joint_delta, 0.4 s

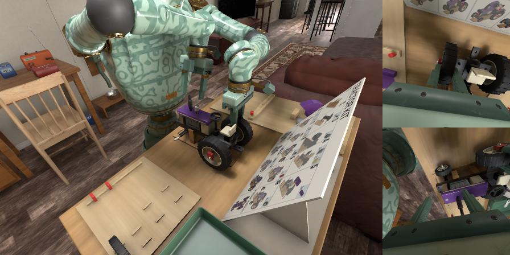R joints 116 4 -104 113 -111 109 -27, 340 -21 177, 4 -30 -95, 99 13 0, 74. L joints 80 13 -74 86 113 -123 -59, 504 30 106, 0 0 -100, 18 -98 0, 28. Torso joints 295. Base. Camera 829 -388 498, -64 45 -61, 63 77 -9

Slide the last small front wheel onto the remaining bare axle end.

R582614551521567592485500 L500500500500499500500472 B500500500
